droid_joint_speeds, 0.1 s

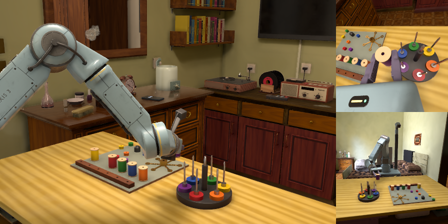R joints 3 42 -28 105 102 68 26, 694 -133 157, 87 31 -39, 34 -94 0, 29. Torso joints 528. Base. Camera -86 -806 527, 71 66 -25, 68 -73 1

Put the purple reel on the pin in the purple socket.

[0.15, 0.11, 0.01, -0.19, -0.14, 0.07, 0.08, 0.68, -0.001, 0.000, 0.000, 0.00]
